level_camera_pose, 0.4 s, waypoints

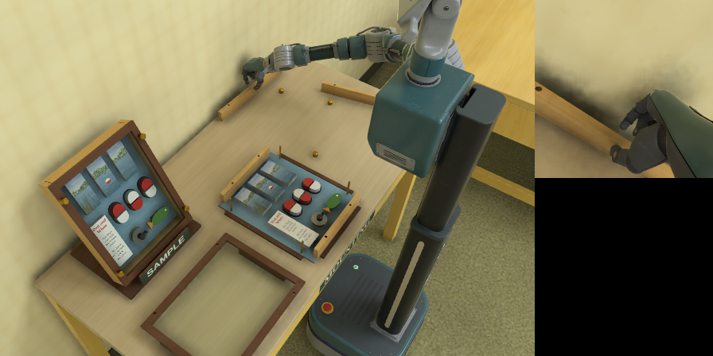R -58 1272 1492, -13 99 10, -77 -16 62, 14, tips 15 27 124, 15 67 125, 7 44 74, -10 40 66, -22 39 59. Base. Camera 1326, 0 77 63, 100 0 0
R486818623487599510423484562014t500500500i500500500m500500500r500500500l500500500 B500500500

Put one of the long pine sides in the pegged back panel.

R486821623487599510423484562004t500506500i500492500l501500499
